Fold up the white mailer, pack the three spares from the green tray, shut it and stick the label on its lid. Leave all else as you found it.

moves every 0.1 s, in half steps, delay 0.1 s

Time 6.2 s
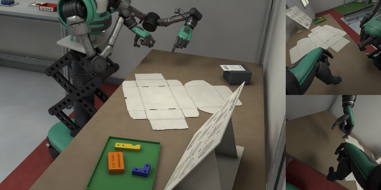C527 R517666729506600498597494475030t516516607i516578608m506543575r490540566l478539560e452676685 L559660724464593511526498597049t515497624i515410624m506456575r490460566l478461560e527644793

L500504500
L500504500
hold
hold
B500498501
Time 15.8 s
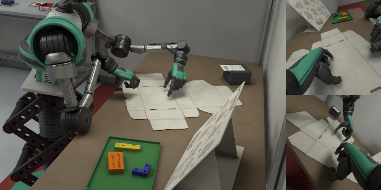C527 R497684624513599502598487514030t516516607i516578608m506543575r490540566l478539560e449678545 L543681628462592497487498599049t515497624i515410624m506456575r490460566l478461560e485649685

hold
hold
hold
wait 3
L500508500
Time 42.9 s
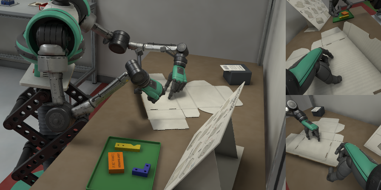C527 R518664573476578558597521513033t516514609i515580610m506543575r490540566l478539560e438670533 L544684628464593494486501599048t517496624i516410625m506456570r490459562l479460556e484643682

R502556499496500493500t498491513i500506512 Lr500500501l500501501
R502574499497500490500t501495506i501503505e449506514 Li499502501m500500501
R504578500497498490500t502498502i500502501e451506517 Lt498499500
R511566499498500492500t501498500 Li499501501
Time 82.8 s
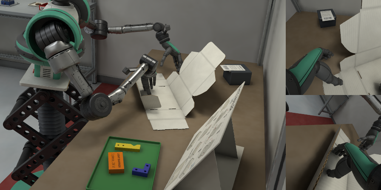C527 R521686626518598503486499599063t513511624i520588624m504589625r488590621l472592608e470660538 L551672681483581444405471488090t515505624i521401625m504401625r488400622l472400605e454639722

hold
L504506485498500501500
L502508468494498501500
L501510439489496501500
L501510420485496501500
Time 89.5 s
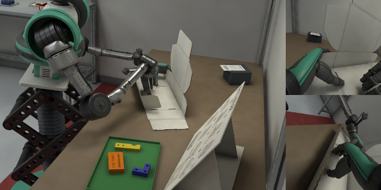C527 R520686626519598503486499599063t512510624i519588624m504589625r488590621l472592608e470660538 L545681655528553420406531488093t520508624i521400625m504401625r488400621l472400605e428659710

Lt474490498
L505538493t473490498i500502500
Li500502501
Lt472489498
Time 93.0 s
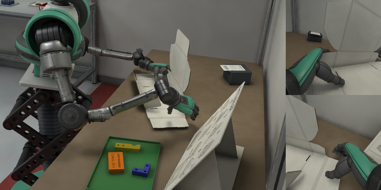C527 R552676562493583555599500513071t515504624i521590625m504590625r488590621l472592608e453660519 L545681656528552419406530487091t521507624i521401625m504401625r488400621l472400605e428659711

R507508501 Lt472485498
Lt471488497
Lt471488497
Ri500501500 Lt471489497
Rt500497501i498504501m500488497r500495500l500499500 Lt471490497
Rt500491500i496510500m500466483r500473492l502483503
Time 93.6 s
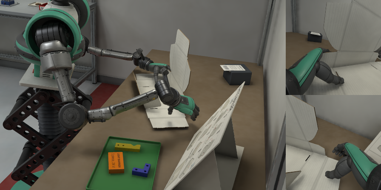C527 R552676562493583555599500513071t515504624i521590625m504590625r488590621l472592608e453660519 L545681656528552420406531487088t521503625i521401625m504401625r488400621l472400605e428659710

Rt500487499i495512499m501458464r501453470l505458493 Lt471491497
Rt500488498i496511498m502470458r502458453l507448467 Li500500501
Rm502486471r502478455l504467453 Lt471492497
Rr501495475l501490460
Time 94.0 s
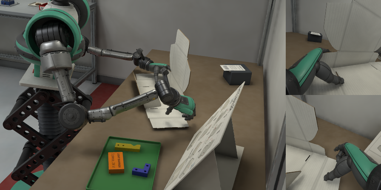C527 R552676562493583555599500513069t515491624i516603624m505547591r489545593l478549600e453660519 L545681656528552419406531487088t521504625i521400625m504401625r488400621l472400605e428659710

Rm500498493r501500494l499502483 Lt471492497i500501500
Rm500500495r500500498l501500497 Lt471493497i500502500
R509510505t500509501i499495501r500501497l501500498
R512516512i499490502 Li500501499
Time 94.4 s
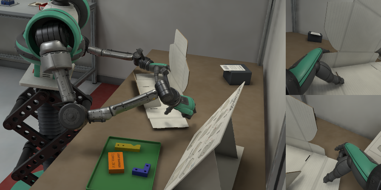C527 R552676562493583555599500513071t515488623i515606624m506543576r490540569l478539562e453660519 L545681656528552419406531487088t520504625i521401626m504401625r488400621l472400605e428659710

R522524523500502500500t500508501i500492501 Lt471494496
R535532539t500506500i500493500l500500499 Lt471495496
R540530550t500505500i500495500
R534522552t500505501i500496501m500500499l500500499 Lt471496496i500499500
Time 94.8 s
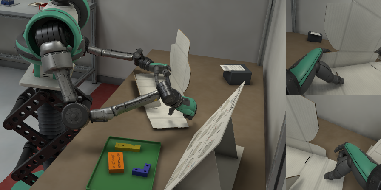C527 R556679566493583555599500512056t515498624i515595625m506544575r490541566l479539560e455661522 L545681656528552419406531487088t520504625i521402625m504401625r488400621l472400605e428659710

R513512545t501514501i501487501m500500497r500500498l500500498
R482508531t500501500i500499500m500499500r500500501l501500500
R452508517t500497499m500500501r500500501l500500501 Lt471496496
R436506505l500500501
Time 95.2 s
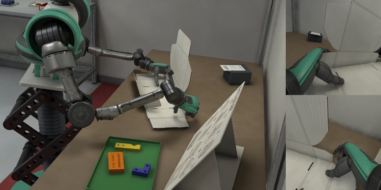C527 R558682575493583555599500512041t515509625i515585626m506544573r490540565l479539559e457662526 L545681656528552419406531487090t521505624i521400625m504401625r488400621l472400605e428659710

R430506507499500503500 Li500501501
R433506522500500504500 Lt471496497
R441506540499500507500 Lt471495497
R454508556499500507500
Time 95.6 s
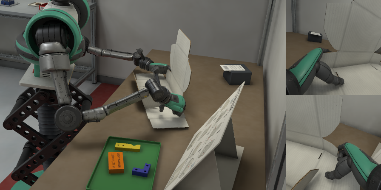C527 R544681577493584554599501511052t515502624i514593625m506544574r490541566l479539560e446665523 L545681656528552419406531487090t520505624i521400625m504401625r488400621l472400605e428659710

R467508565501498506500
R480510572i501498500e501516535
R490508567 Li500501500
R497506553 Lt471496496
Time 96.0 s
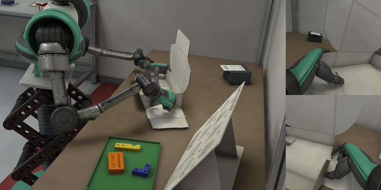C527 R535682589491583554599504512051t514502624i514592625m506544574r490541566l479539560e442667526 L545681656528552420406531487089t520505625i521401626m504401625r488400621l472400605e428659710

R501506533
R502506517t502500501 Lt471497496
R505506506i501500501
hold
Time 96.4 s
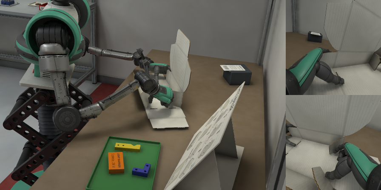C527 R534682596490583554599504512050t514502624i515591625m506544574r490541566l479539560e443669531 L545681656528552419406531487089t521505625i521401626m504401625r488400621l472400605e428659710

Rt502499500i501501500
hold
R505506497t501506500i500493500m500500498r500500499l500500499
R507506488t501515500i501485500m500500497r500500497l501500497 Lt470498496
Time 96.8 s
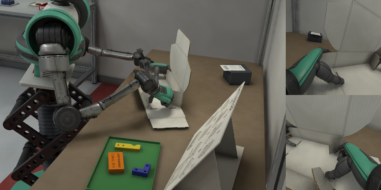C527 R534682597490583554599504512050t515502625i515591626m506544574r490541566l479539560e443669531 L545681656528552419406531487089t521505625i521401626m504401625r488400621l472400605e428659710

R509506473m500500497
R514506460t500506500i500496500m500500497r500500497
R515504453t500496500i500505500m500500497r500500497l501500497 Lt469498495i500499499
R515504453t499492500i499509500m500500497
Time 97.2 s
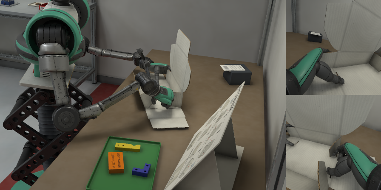C527 R535682592490583554599504512029t516516625i516577626m506544571r490540563l479539557e443668528 L545681656528552419406531487089t521505625i521401626m504401625r488400621l472400605e428659710

R513504454498500501500t500492500i500508500m500500497r500500497
R514500451497500499500t500494500i500506500r500501498l500501499 Lt469499495
R515492444496498497500t500493500i500507500m500500506r500500503l500499503
R513482431494492492500m500500506l500499503 Li500501501
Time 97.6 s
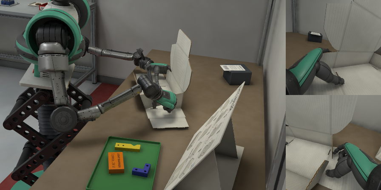C527 R537681582490584554599504512043t515507625i516587626m506544567r490540560l479539555e442666524 L545681656528552419406531487090t521505625i521400625m504401625r488400621l472400605e428659710

R510482439494488492500t500496499m500500506l500499503
R507492465r500500502l500500502 Lt469500495
R505502493499498498500r500500502 Lt470500495
R505506502500500500500
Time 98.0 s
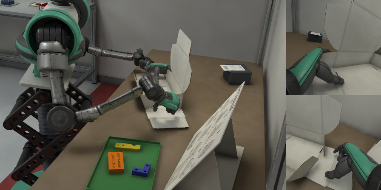C527 R538677571492586551598499517051t515502624i515592626m506544574r490540564l479538558e442662517 L545681656528552419406531487090t520505625i521400625m504401625r488400621l472400605e428659710

Rr500500502l500501501
hold
R505500496498490496500
R501486484495462485500 Lt470500495
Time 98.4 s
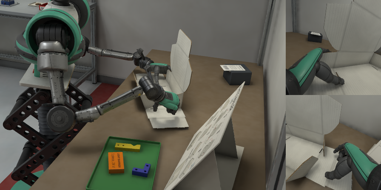C527 R538678571492586551598499517051t515502624i515592626m506544574r490540566l479539559e442663517 L545681656528552419406531487090t520506624i521401625m504401625r488400621l472400605e428659710

R498474474491438473500
R496472473489428468500
R496474482490430467500
R490478494494430465500
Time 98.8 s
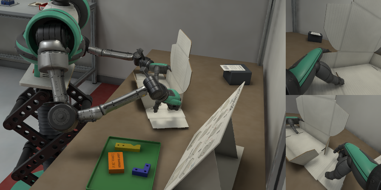C527 R537673567490590543586486550051t515502624i515592626m506544574r490540566l479539560e445658512 L545681656528552419406531487090t520506624i521401625m504401625r488400621l472400605e428659710

R487482504502434463500e522496505 Li500501500
R482486518514438460500
R479490530524442457500
R478494537529444459500
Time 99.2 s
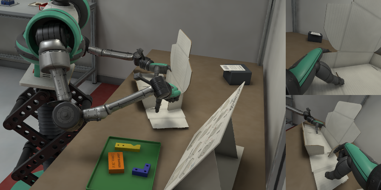C527 R534668567495592540549467581051t515502624i515592626m506544574r490540566l479539560e449657512 L545681656528552419406531487090t520506624i521401625m504401625r488400621l472400605e428659710

R482496536527452464500
R489498528521464474500
R495502518512476483500
R502504508505488493500 Lt470499495
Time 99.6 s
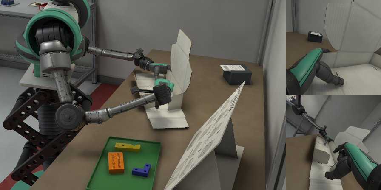C527 R530665574503584555510445583051t515502624i515592626m506544574r490540566l479539560e450660517 L545681656528552419406531487090t520506624i521401625m504401625r488400621l472400605e428659710

hold
R504504500
hold
Lt471498496i499500500
Rt509506502i500506498m500500503
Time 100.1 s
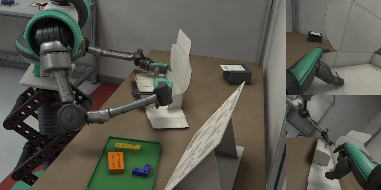C527 R529665575503582557504443582051t515502624i515592626m506544574r490540566l479539560e451660518 L545681656528552419406531487090t520506624i521401625m504401625r488400621l472400605e428659710

Rt540528497i502520494m499506525r499499511l500500502
Rt556555482i507540482m497543550r497516541l498504524 Lt470498496
Rt545574462i508540478m499596533r493564551l489533544 Lt470497496
Rt504577453i509529480m500601501r493598524l485571531 Li501500500
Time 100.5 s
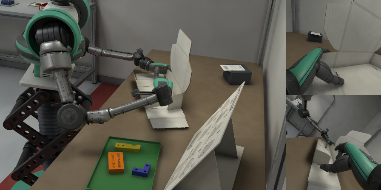C527 R529665575503582557504443582041t553525622i518612620m505550603r490539582l477538566e451660518 L545681656528552419406531487090t520505624i520401625m504401625r488400621l472400605e428659710

Rt486552466i506514487m499568477r495588491l485578502
Rt483526482i503506493l487551483 Lt470498495
Rt493508494i501503496r500514487
R505506502t495503500m500502498r500504495l498505494 Lt470499495
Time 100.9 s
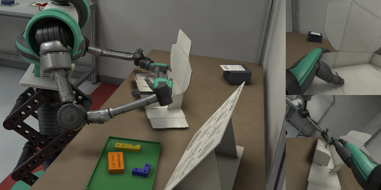C527 R529665575503582557504443582031t561601576i527642599m505651604r483641602l462617591e451660518 L545681656528552419406531487089t520505625i521401625m504401625r488400621l472400605e428659710

R503514510
R499524521t497501500 Li500500501
R494538538 Lt470498496
R491552554
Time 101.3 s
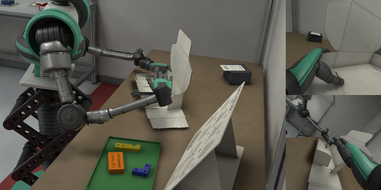C527 R528667577503582557504443582030t556603575i527643597m505653602r482645598l460622585e451661519 L545681656528552419406531487090t520505624i521400625m504401625r488400621l472400605e428659710

R491556555
R494554543
R501550524 Li500501500
R505548511
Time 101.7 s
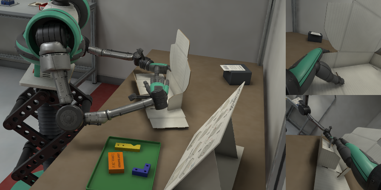C527 R526676587502582557504443582030t555604574i527643597m505653602r482645598l460622585e448664523 L545681656528552419406531487090t520505625i521400626m504401625r488400621l472400605e428659710

R507540505 Li500502499
R508532503 Lt469499495
R507520501500500500500
hold
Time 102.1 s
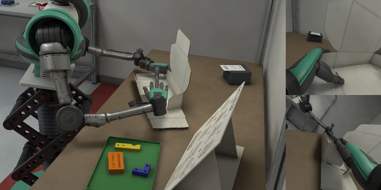C527 R526683588503582557504443582030t555604574i527643597m505653602r482645598l460622585e447666525 L545681656528552419406531487089t520505625i521402625m504401625r488400621l472400605e428659710

R504506500 Lt470500495i500499500
Rt499500500
hold
Rt499501500
hold
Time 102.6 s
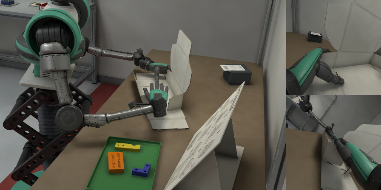C527 R526684588503582557504443582029t554604574i527643597m505653602r482645598l460622585e447666525 L545681656528552420406531487090t520505625i521401625m504401625r488400621l472400605e428659710

R504504500t499501500 Lt470501494
Rt500500501
Rt501499501 Li500500501
Rt500500501 Lt470501495
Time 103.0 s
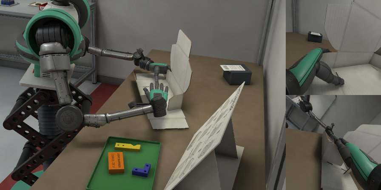C527 R526684588503582557504443582029t555604574i527643597m505653602r482645598l460622585e447666525 L545681655528552420406531487091t520506624i521400625m504401625r488400621l472400605e428659710

Rt501499500 Lt469500495
Rt502499500
Rt496502500 Li499502500
Rt494503500 Lt469501494
R505510502t499500500 Lt470501495
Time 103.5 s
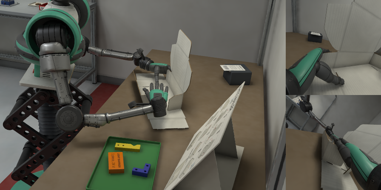C527 R526684588503582557504443582029t555604575i527643597m505653602r482645598l460622585e447666525 L546681656528552420406531487090t520506624i521401626m504401625r488400621l472400605e428659710

R510512502t501500500
R517510503t502499500
R524508504 Lt469501494i501500500
R527508505
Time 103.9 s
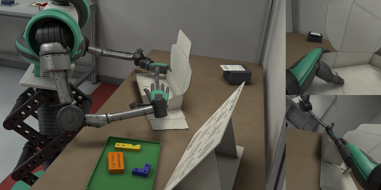C527 R528685588503582557504443582030t556604574i527643597m505653602r482645598l460622585e448666526 L546681656528552420406531487090t520506625i520401626m504401625r488400621l472400605e428659710

R529508504t499500500
R529508504 Lt469501494
R529510504
R524508504t499500500
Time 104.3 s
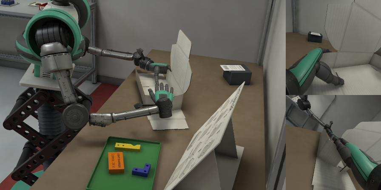C527 R532685589503582557504443582030t556604574i527643597m505653602r482645598l460622585e452665528 L546681655528552420406531487090t520506624i521401625m504401625r488400621l472400605e428659710

R521508503 Lt470502495i500499500
R519508502t499500501
R515508504t499501501
R508506503 Lt471502494
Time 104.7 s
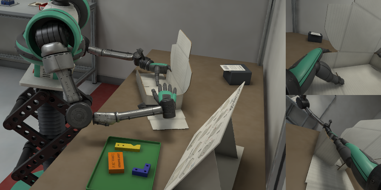C527 R535686589503582557504443582030t555604574i527643597m505653602r482645598l460622585e456664529 L546681656529552420406531487090t520506625i521400625m504401625r488400621l472400605e428659710

R503506501501498502500t500500501 L497536490i500501500
R498508501501496506500t501500500 Lt471502494
R496510502500494509500 Lt470502494
Lt469502494i499501500
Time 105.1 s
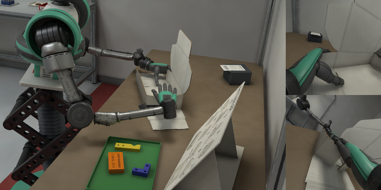C527 R535686589500582557504443582030t556604575i527643597m505653602r482645598l460622585e457664529 L545681655528552420406531487091t520506624i521400625m504401625r488400621l472400605e428659710

Rt499500500
Rt498501500
Rt499500500
R505506502501500502500 Lt469501494
R504512503500496504500
